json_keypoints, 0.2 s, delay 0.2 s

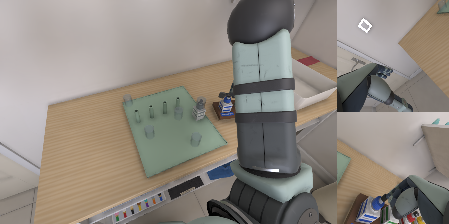R 404 -555 135, 28 -16 -95, 65 -69 31, 0, tips 18 37 68, 14 41 105, 5 37 63, -9 34 56. L 457 326 204, 0 0 -100, -100 0 0, 81, tips 13 10 103, 18 -89 104, 3 -89 105, -11 -90 102. Base. Head -33 48. Camera 119 -43 599, 56 -36 -75, -54 -84 0
{"right": {"points": [370.6, -535.4, 249.1, 397.2, -547.7, 132.3, 410.3, -561.5, 138.4], "thumb": [17.7, 37.2, 67.6], "index": [14.3, 40.8, 104.8], "middle": [5.0, 36.8, 62.9], "ring": [-8.6, 33.6, 55.7]}, "left": {"points": [457.0, 325.9, 323.8, 406.5, 326.0, 203.9, 507.1, 325.9, 203.8], "thumb": [12.6, 10.3, 103.3], "index": [17.7, -89.0, 104.3], "middle": [3.4, -89.5, 105.3], "ring": [-10.6, -90.1, 102.1]}, "base": [0.0, 0.0, 0.000], "head": [-0.574, 0.845]}

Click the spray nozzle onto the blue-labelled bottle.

{"right": {"points": [367.8, -536.7, 273.5, 394.3, -548.8, 156.7, 407.4, -562.6, 162.8], "thumb": [17.6, 37.3, 67.7], "index": [13.8, 40.2, 104.9], "middle": [5.0, 36.8, 62.8], "ring": [-8.7, 33.6, 55.6]}, "left": {"points": [457.6, 325.3, 323.7, 407.1, 325.3, 203.8, 507.7, 325.3, 203.6]}, "base": [0.0, 0.1, 0.000]}
